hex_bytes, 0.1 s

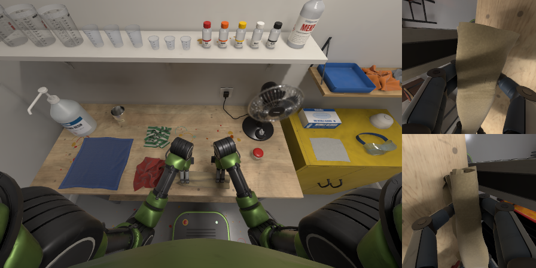R 92 781 216, -2 83 -56, -3 -56 -83, 9, tips 0 -20 144, 12 6 146, -12 6 146. L -77 775 209, -1 83 -56, 2 56 83, 26, tips 0 41 145, 12 -2 146, -12 -2 146. Base. Head 0 58. Camera 1770, 0 85 53, 100 0 0

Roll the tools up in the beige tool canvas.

80484F837800800800FFF8008008008008008008008008007FE7AF83C800800800E96800800800800800800800800800800800800800800
